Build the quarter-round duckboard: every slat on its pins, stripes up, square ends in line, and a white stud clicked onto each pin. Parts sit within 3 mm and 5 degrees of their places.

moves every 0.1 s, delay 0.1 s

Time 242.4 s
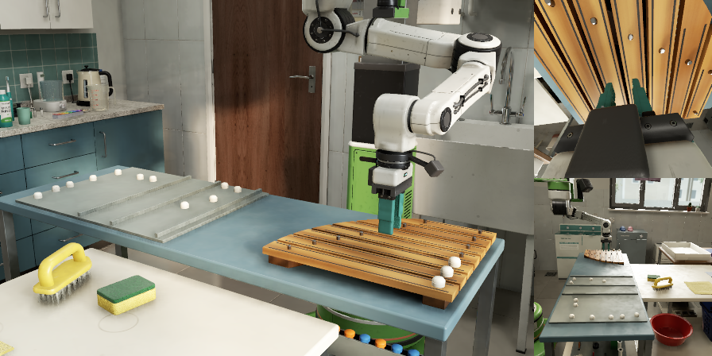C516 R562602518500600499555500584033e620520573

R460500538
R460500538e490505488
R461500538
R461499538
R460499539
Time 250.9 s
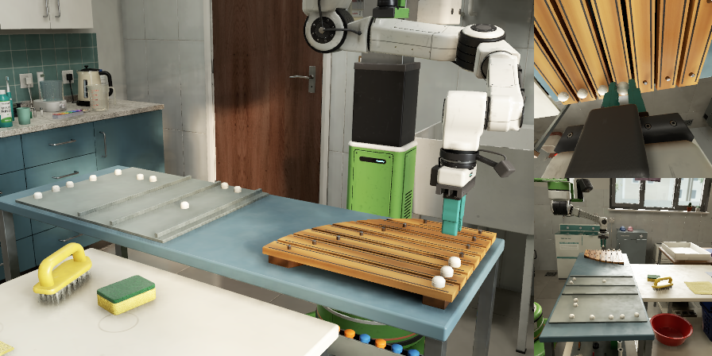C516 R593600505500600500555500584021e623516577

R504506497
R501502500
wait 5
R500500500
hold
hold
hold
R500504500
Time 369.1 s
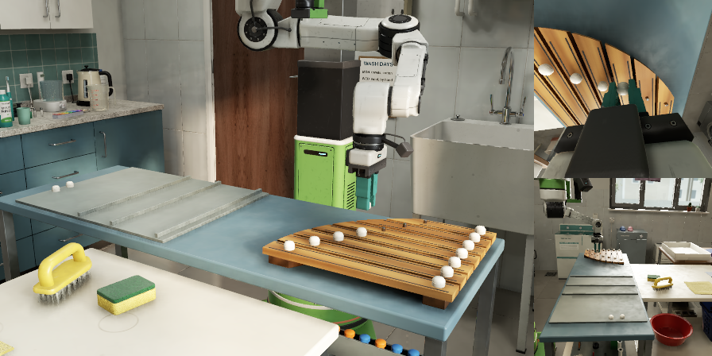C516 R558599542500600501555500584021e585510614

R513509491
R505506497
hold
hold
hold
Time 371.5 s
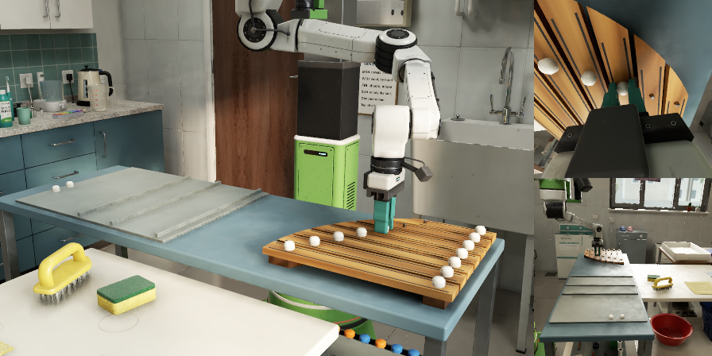C516 R565610537500600500555500584021e583519611

hold
R500505500
R500502500
R500500500
R500498500
hold
R500497500
hold
hold
R500497500500500500512
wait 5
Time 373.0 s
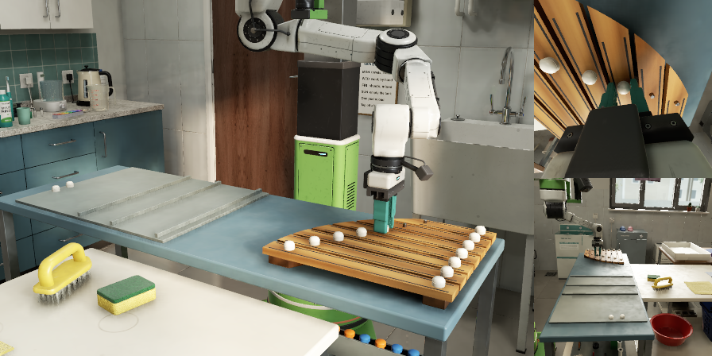C516 R566609537500600500555500584031e583518611

hold
hold
hold
R499493500e501492501
R497486502
R485482508
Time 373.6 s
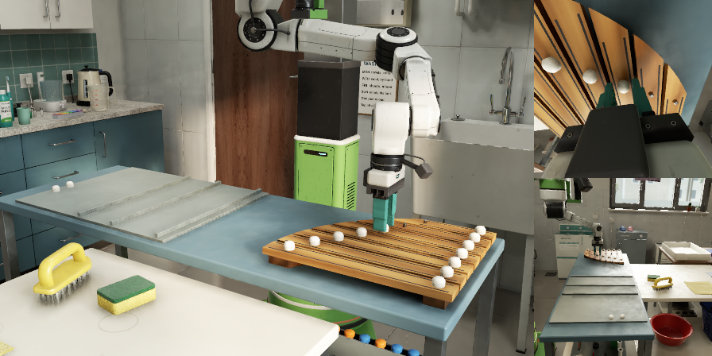C516 R565608537500600500555500584033e583517611

R471484515
R459489521e502487502
R453496525e501492501
R451500527e499495497
R451500526e497498493
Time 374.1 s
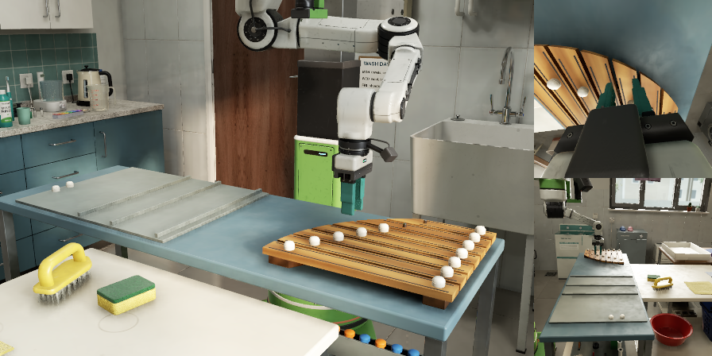C516 R547602547501600500555500584033e584511613

R451499525e495499489
R450499526e494502487
R450500526e492502483
R451500526
R451499526
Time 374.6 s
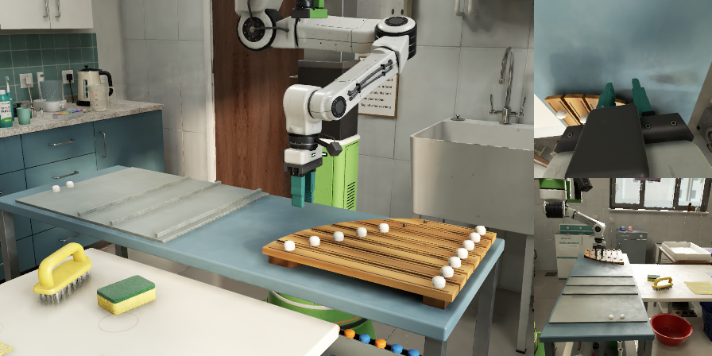C516 R520602560501600500555500584033e582511607

R451500526
R450500526
R451500526
R451500526e471515466
R451499526
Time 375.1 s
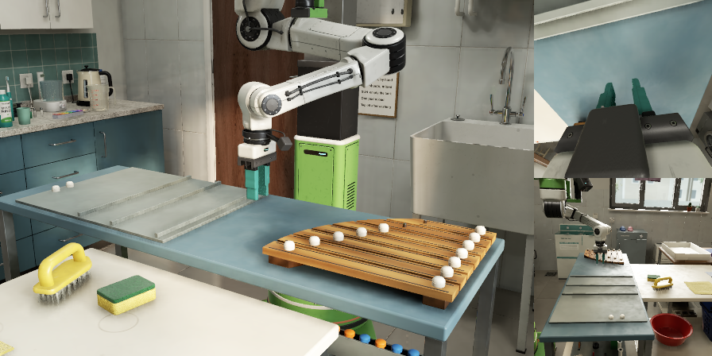C516 R494602574501600500555500584033e572517592

R450499526
R451500526
R451500526
R451500526
R450499526
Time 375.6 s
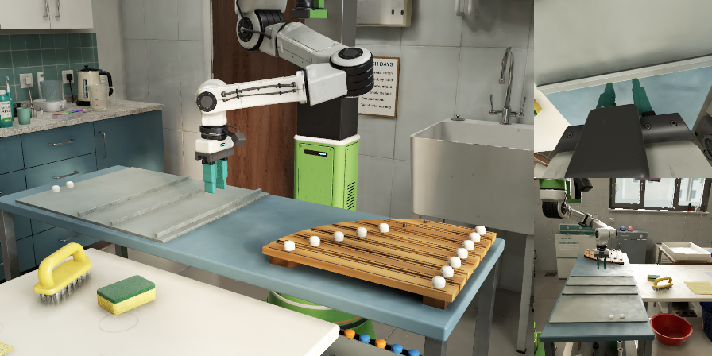C516 R467602588501600500555500584033e550528574

R451500526
R451500526
R451500526
R451499526
R451500526e437511497
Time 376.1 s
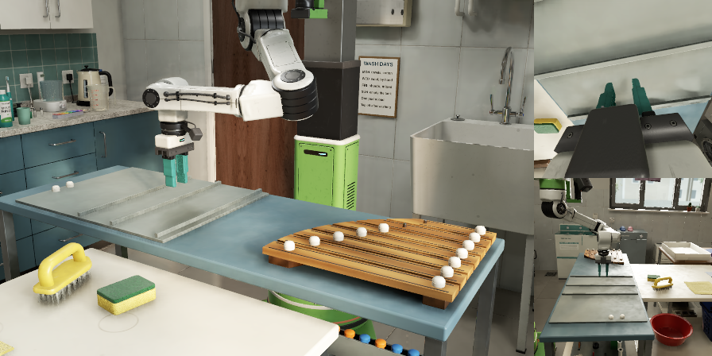C516 R441602601501600500555500584033e518540564

R451500525e438509501
R451500526e439509506
R451500526e441507510
R451499526e443504513
R451499525e445502516
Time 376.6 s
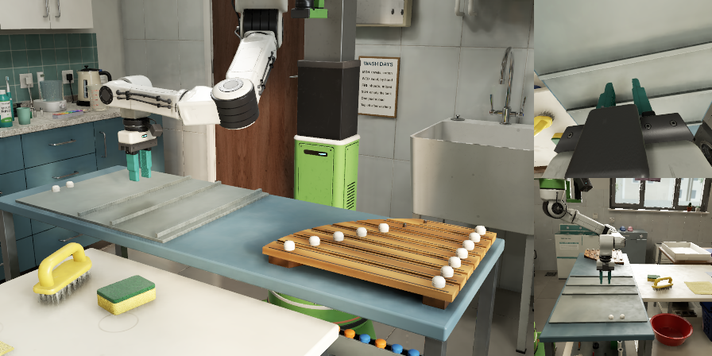C516 R415602615501600500555499584033e484545565

R451500526e447501519
R451500526e449499521
R451500525e451497524
R450499525e454495526
R450499525e456494529
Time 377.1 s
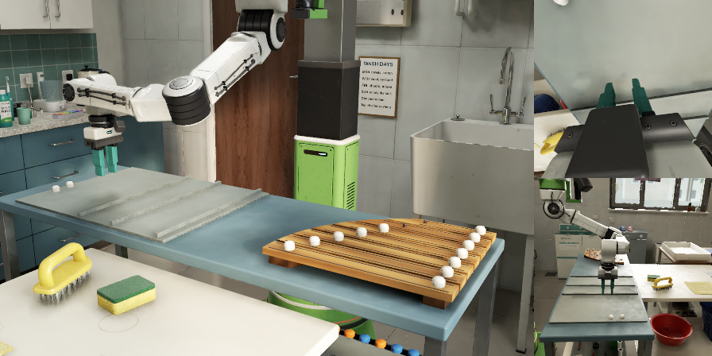C516 R388602628501600500555499584033e455545576

R450499525e457493531
R451500524e460492533
R456504522e467494532
R464509518e474496529
R476511511
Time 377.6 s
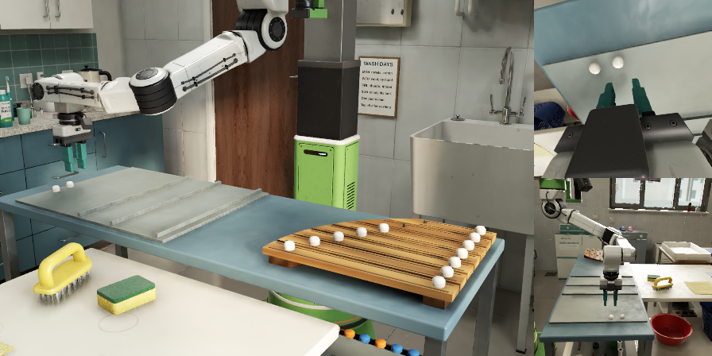C516 R364604641501600500555499584033e433541593

R488510504
R496507500
hold
hold
R500499499
hold
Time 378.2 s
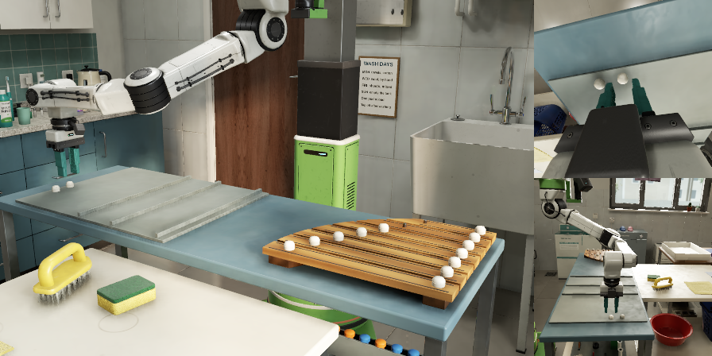C516 R359607643500600500555500584033e428542599

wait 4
R500505500
R500510501
R500515501
R500516500
R500515500
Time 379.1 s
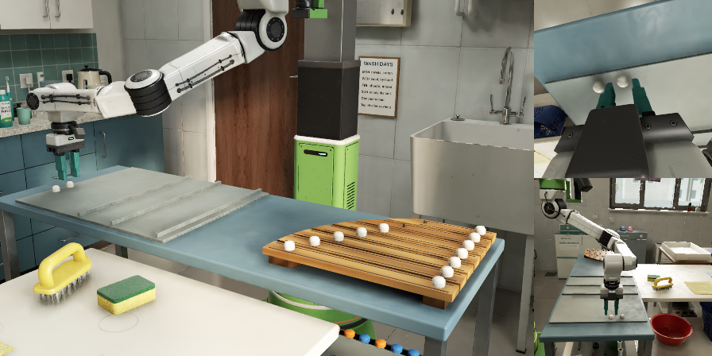C516 R359611643500600500555500584033e429544600

R500512500
R500506500
R500502500
hold
R500500500500500500467
hold
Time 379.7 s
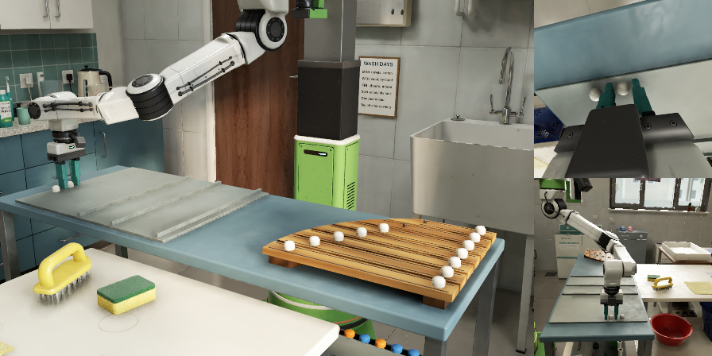C516 R359616643500600500555500584033e429546601

R500499500
hold
hold
hold
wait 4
R500492500
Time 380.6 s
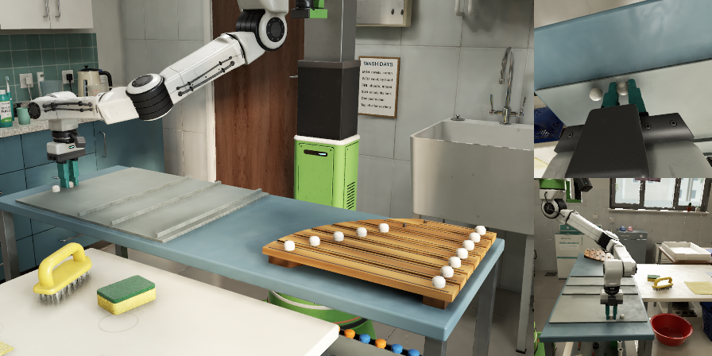C516 R359616643500600500555500584021e429546601

R501483500
R503469499e500485489
R508460496e502482484
R524465489e514489474
R539478482e528499466
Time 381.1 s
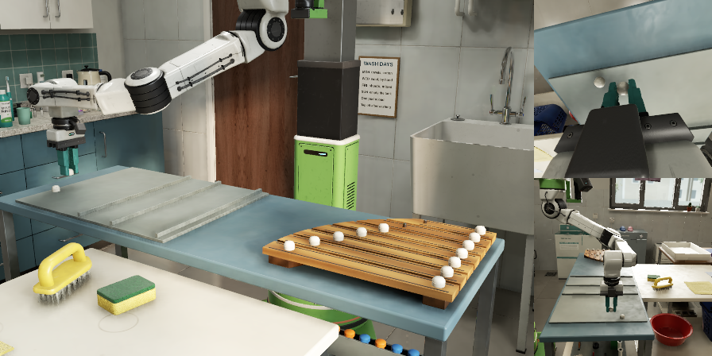C516 R360604642500600500555500584021e429541597

R548490477e537505463
R551497477e542508465
R553500477e544508468
R552500476e546507471
R552501476e548507474
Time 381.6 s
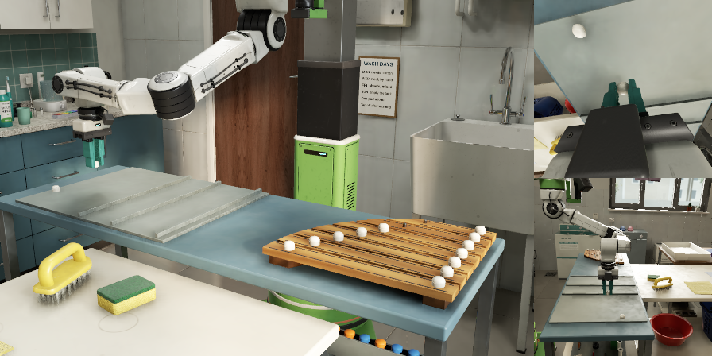C516 R384598632499600500555500584021e448543579

R552501476e551506476
R552500477e553503478
R552500477e555501481
R552500476e558499483
R552501476e560497487
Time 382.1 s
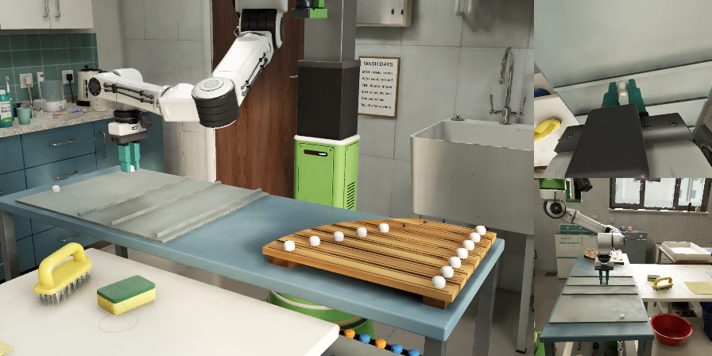C516 R412598619500600500555500584021e476545567

R552500476e563494490
R552500476e565491494
R552500476e567489498
R552500477e568486503
R551500477
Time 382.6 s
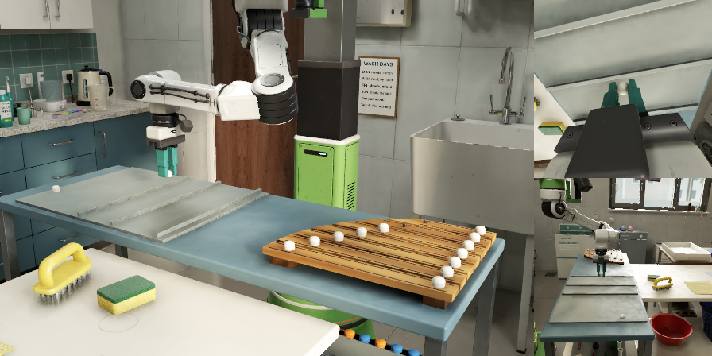C516 R439598606500600500555500584021e510541563

R551500476
R552500476
R552500477
R551499477
R550499476
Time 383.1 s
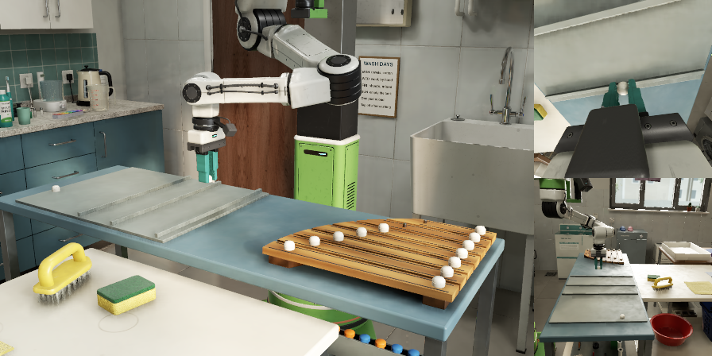C516 R467599594500600500555500584021e546531573

R551500476
R551500476
R551500476
R551499476
R552500476
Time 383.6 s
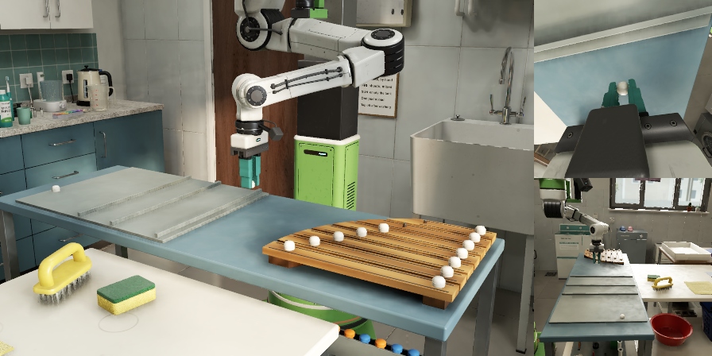C516 R494599582500600500555500584021e573517593

R552500477
R551500477
R551500476
R551500476e512489526
R551499476e510490522
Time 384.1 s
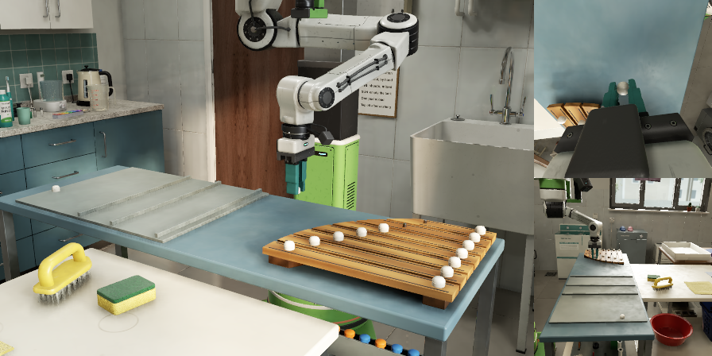C516 R522599569500600500555500584021e584508613

R551499476e508494518
R551500476e505498514
R551500476e504500511
R551500476e502504507
R551500477e501504503
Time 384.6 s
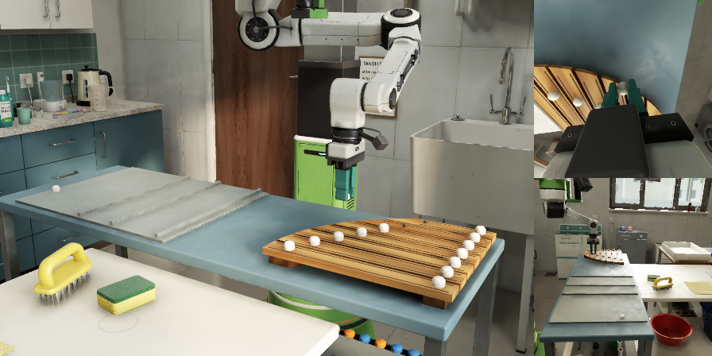C516 R549598557500600500555500584021e588506621

R551500477e500506501
R547502478e499508498
R540504481e498510495
R526508488e498509495
R513508494e498506495
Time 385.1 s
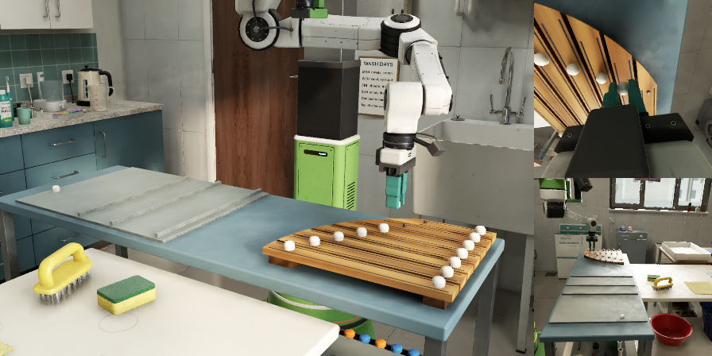C516 R575600545500600500555500584021e587510621

R505505498
hold
hold
hold
hold
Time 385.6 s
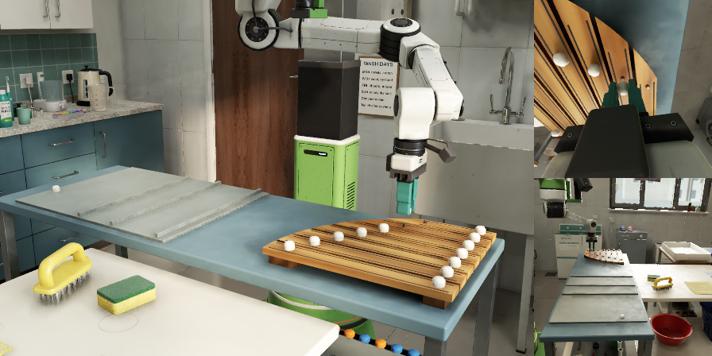C516 R579602544501600500555500584021e587512620

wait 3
R500504500
R500509500
R500512500
R500512500
R500510500
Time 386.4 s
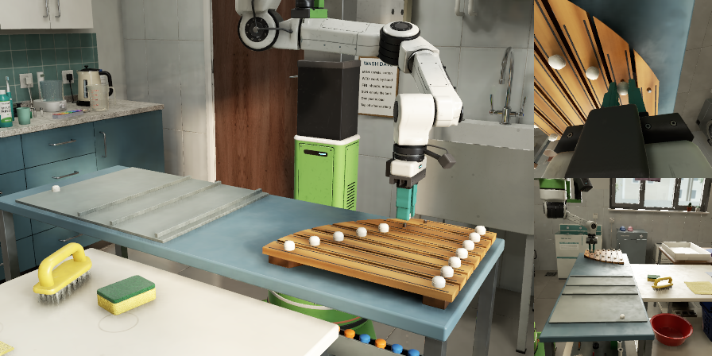C516 R579606544500600500555500584021e587514619

R500507500
R500506500
R500505500
hold
hold
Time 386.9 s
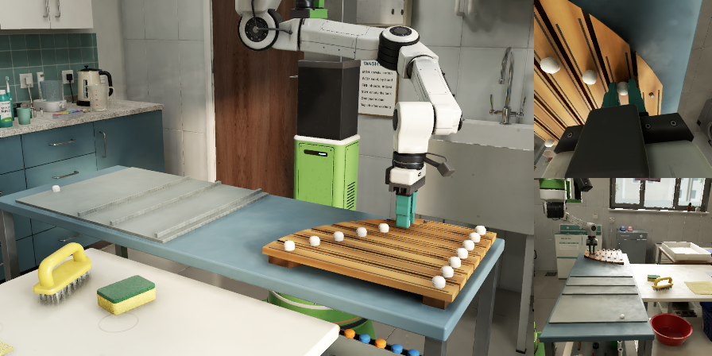C516 R579609544500600500555500584021e586517619

hold
R500504500
R500507500
R500507500
R500508500
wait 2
R500505500
R500502500
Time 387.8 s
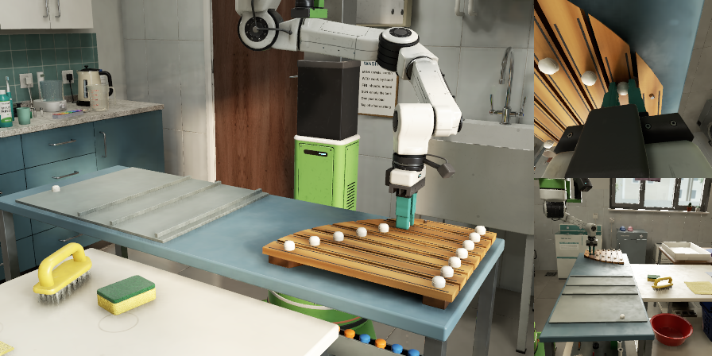C516 R579610544500600500555500584021e586518619

R500500500
R500498500
hold
hold
R500497500500500500512
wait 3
R500499500
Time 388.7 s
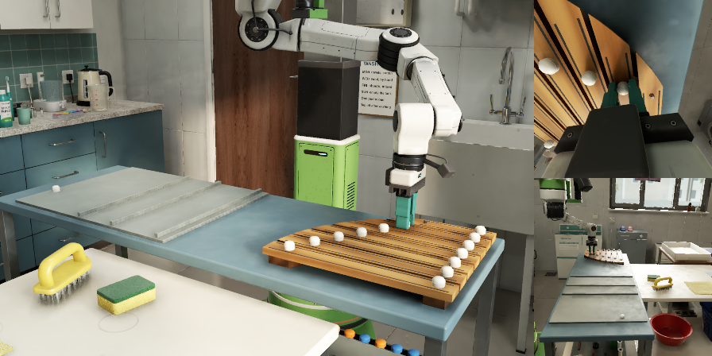C516 R579610544500600500555500584027e586518619

hold
hold
hold
R499493501e501492500
R496485502
R482482507
